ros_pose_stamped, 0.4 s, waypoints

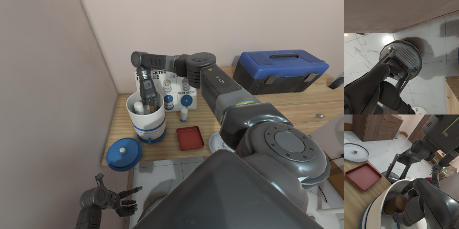R 486 -282 247, 0 0 -100, -93 37 0, 33, tips 14 14 124, 15 78 125, 6 44 64, -10 43 57, -22 42 51. L 242 19 -19, -26 -83 -50, 12 -54 83, 96, tips 15 12 123, 21 -106 124, 4 -106 125, -13 -107 122, -28 -104 102. Base. Head -39 50. Camera 52 -50 734, 50 -41 -76, -63 -77 0
right_pose: {position: {x: 0.4859, y: -0.2820, z: 0.2472}, orientation: {x: 0.560, y: -0.829, z: 0.002, w: 0.000}}
right_gripper: {position: 0.0328}
right_thumb: {thumb_x: 0.0141, thumb_y: 0.0136, thumb_z: 0.1244}
right_index: {index_x: 0.0152, index_y: 0.0784, index_z: 0.1253}
right_middle: {middle_x: 0.0060, middle_y: 0.0445, middle_z: 0.0638}
right_ring: {ring_x: -0.0100, ring_y: 0.0426, ring_z: 0.0567}
right_little: {little_x: -0.0220, little_y: 0.0417, little_z: 0.0512}
left_pose: {position: {x: 0.2416, y: 0.0190, z: -0.0187}, orientation: {x: 0.866, y: -0.010, z: -0.146, w: 0.479}}
left_gripper: {position: 0.0960}
left_thumb: {thumb_x: 0.0151, thumb_y: 0.0120, thumb_z: 0.1231}
left_index: {index_x: 0.0211, index_y: -0.1057, index_z: 0.1242}
left_middle: {middle_x: 0.0040, middle_y: -0.1062, middle_z: 0.1253}
left_ring: {ring_x: -0.0125, ring_y: -0.1069, ring_z: 0.1216}
left_little: {little_x: -0.0281, little_y: -0.1044, little_z: 0.1022}
base: {forward: 0.0000, left: 0.0000, turn_left: 0.000}
head: {pan: -0.688, tilt: 0.868}

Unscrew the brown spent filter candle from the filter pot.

right_pose: {position: {x: 0.4842, y: -0.2832, z: 0.2478}, orientation: {x: 0.104, y: -0.995, z: 0.000, w: 0.004}}
right_gripper: {position: 0.0341}
right_thumb: {thumb_x: 0.0151, thumb_y: 0.0126, thumb_z: 0.1244}
right_index: {index_x: 0.0146, index_y: 0.0800, index_z: 0.1252}
right_middle: {middle_x: 0.0060, middle_y: 0.0435, middle_z: 0.0727}
right_ring: {ring_x: -0.0099, ring_y: 0.0424, ring_z: 0.0635}
right_little: {little_x: -0.0212, little_y: 0.0398, little_z: 0.0559}
left_pose: {position: {x: 0.2412, y: 0.0184, z: -0.0186}, orientation: {x: 0.866, y: -0.010, z: -0.145, w: 0.479}}
base: {forward: 0.0000, left: 0.0000, turn_left: 0.001}
